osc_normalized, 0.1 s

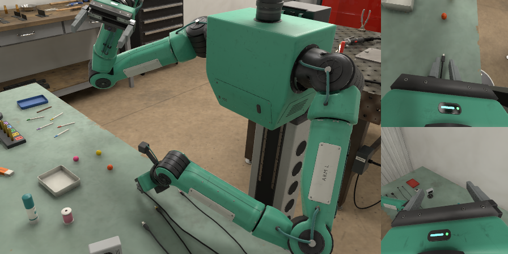R 503 -174 500, 76 56 -33, 64 -71 28, 110. L 450 -100 42, 2 -71 -70, -100 -4 1, 23. Camera 864 612 724, -56 -66 -51, -77 64 0

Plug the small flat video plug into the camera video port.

[-0.001, 0.002, 0.001, 0.000, 0.000, 0.000, -1.00, 0.009, -0.039, -0.049, 0.000, 0.000, 0.000, 0.58]
